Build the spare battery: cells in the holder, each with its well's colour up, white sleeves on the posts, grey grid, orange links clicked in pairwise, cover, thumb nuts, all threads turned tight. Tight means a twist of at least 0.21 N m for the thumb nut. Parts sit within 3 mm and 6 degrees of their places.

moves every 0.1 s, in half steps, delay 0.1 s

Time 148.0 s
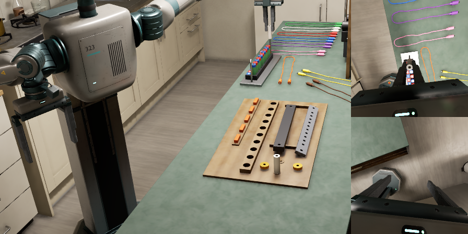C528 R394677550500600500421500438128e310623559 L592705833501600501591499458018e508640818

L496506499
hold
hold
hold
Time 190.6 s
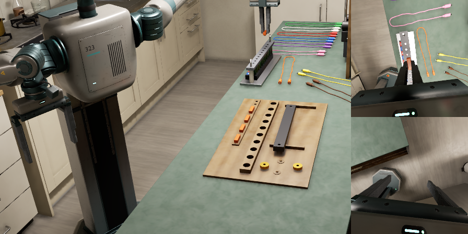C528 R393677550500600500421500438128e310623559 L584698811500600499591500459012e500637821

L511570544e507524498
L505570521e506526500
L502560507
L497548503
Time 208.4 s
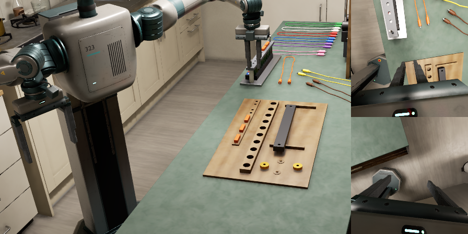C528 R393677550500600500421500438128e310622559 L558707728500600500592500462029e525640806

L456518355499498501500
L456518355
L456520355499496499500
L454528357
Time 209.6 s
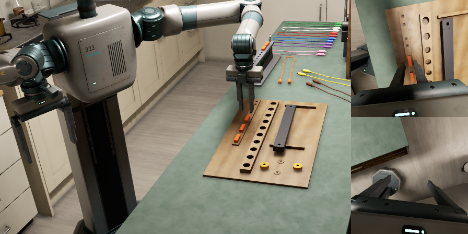C528 R393677549500600500421500438128e310623559 L543728676500600501593500464029e559654759

hold
hold
hold
L500512500
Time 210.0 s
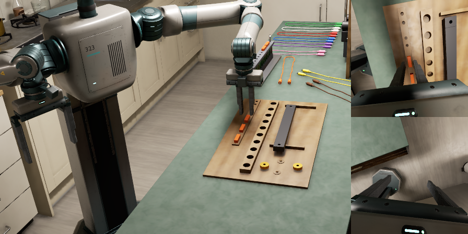C528 R393677549500600500421500438128e310623559 L543730676500600500593500464029e559655759

L500524500
L500532500
L499530501
L499520501
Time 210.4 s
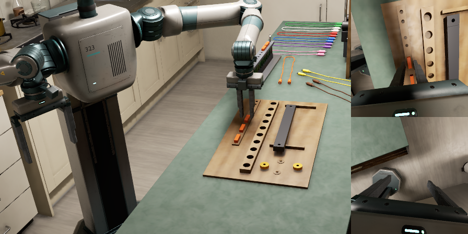C528 R393677549500600500421500438128e310623559 L543734675500600500593500464029e559656759

hold
hold
L499500501499498501471
hold
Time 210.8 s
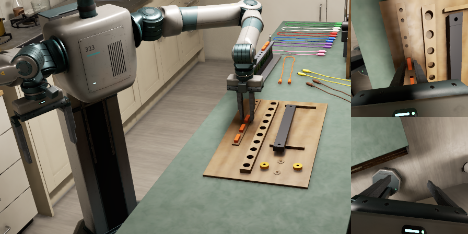C528 R393677549500600500421500438128e310623559 L543736676500600500593500464028e558657758

hold
L499498501500500500500
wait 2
L499484501
L500468503
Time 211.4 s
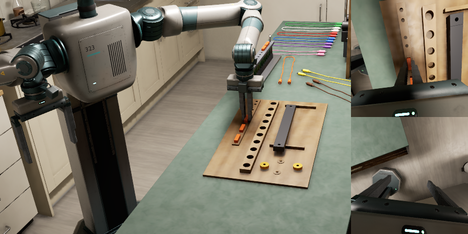C528 R393677549500600500421500438128e310623559 L543736676500600500594500465013e558657759

L502442507
L503424517
L509414542
L517416572500502500500
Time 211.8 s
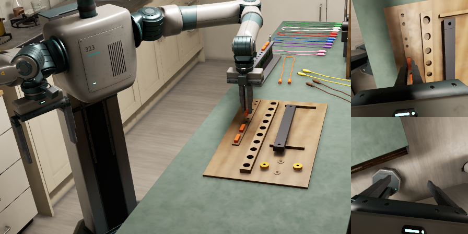C528 R393677549500600500421500438128e310623559 L544727677500600500594500465013e558655760

L525426601
L530440622
L533452634500502500500
L534462641
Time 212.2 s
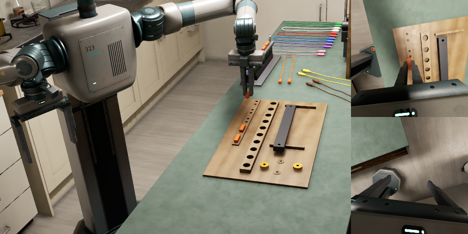C528 R393677550500600500421500438128e310623559 L548716692500600499593500464013e552648775

L536466642501502501500
L537470643503502500500e403468612
L536470645e398476607
L536470645501504499500
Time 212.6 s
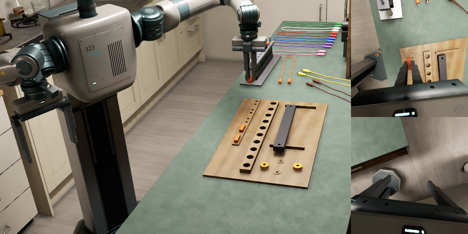C528 R393677550500600500421500438128e310623559 L554711714500600499593500463013e537642795

L536470645
L534472644
L534470644500502500500e404486566
L536470642e412488554
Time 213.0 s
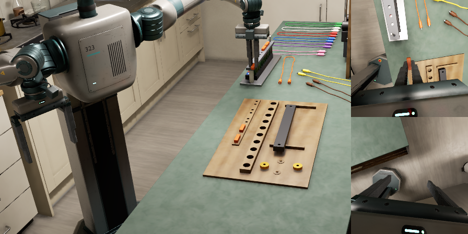C528 R393677550500600500421500438128e310623559 L560707737500600499592500461013e520638810

L537470643501502499500e420494546
L536472645503502500500
L536470645
L534472644501502499500
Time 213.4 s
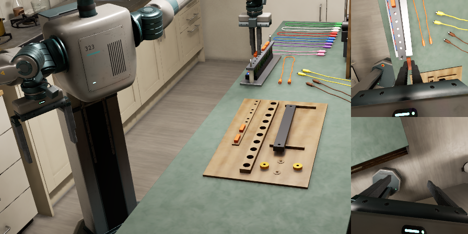C528 R393677550500600500421500438128e310622559 L566702759500600499592500460013e506637818

L534474644501502499500e448498522
L534480644501504499500
L533494636
L531510624
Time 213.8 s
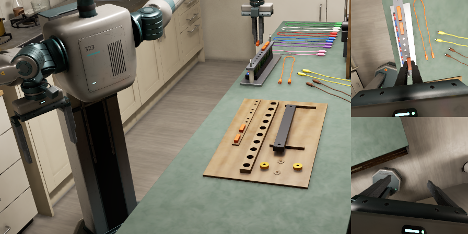C528 R393677550500600500421500438128e310623559 L571699782500600499591500459013e498636822

L523536597
L516556568e493518504
L508564538
L503564517
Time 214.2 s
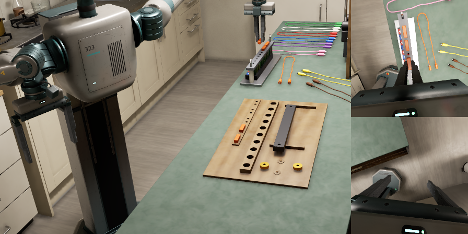C528 R393677550500600500421500438128e310623559 L575704796500600499591500458013e495636823

L499554507
L497544503
L497528500
L497516500
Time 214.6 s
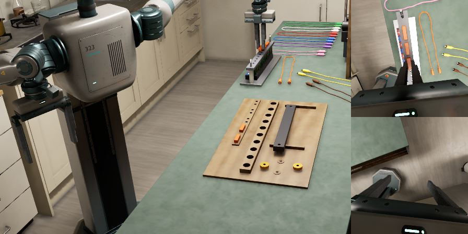C528 R393677550500600500421500438128e310622559 L576713798500600500591500458013e495639824

hold
hold
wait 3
L497502500
L496506499
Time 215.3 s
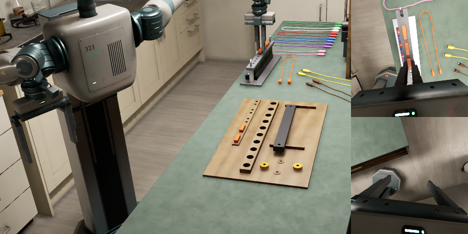C528 R393677550500600500421500438128e310622559 L576715798500600500591500458013e495639824

L496512499
L496514499
L497520500
L499522501
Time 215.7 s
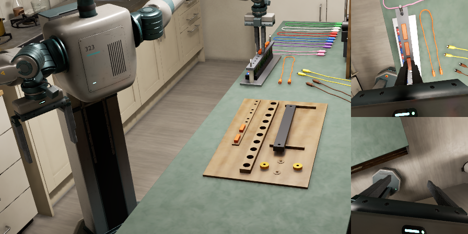C528 R393677550500600500421500438128e310622559 L575716798500600500591500458012e495640824

L499526501e503516500
L499534501e503518500
L499534501e503516500
Le504508498
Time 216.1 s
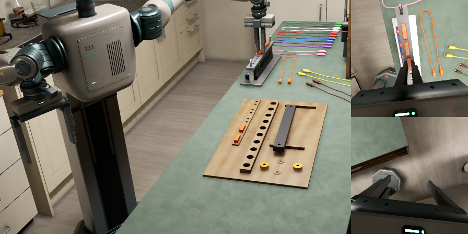C528 R393677549500600500421500438128e310622559 L575717797501600500591499458012e495641824

hold
hold
hold
hold
